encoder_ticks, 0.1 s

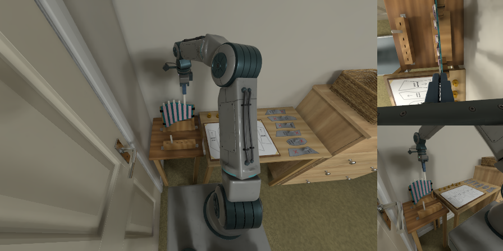R joints 2 37 23 76 -15 70 -68, 639 118 297, 0 -1 -100, 100 0 0, 2. Torso joints 518. Camera -1 144 783, 63 -5 -78, -8 -100 0
2076,2474,2310,2913,1878,2841,1270,2,518

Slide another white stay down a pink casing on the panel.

2074,2505,2299,2961,1865,2762,1282,0,518
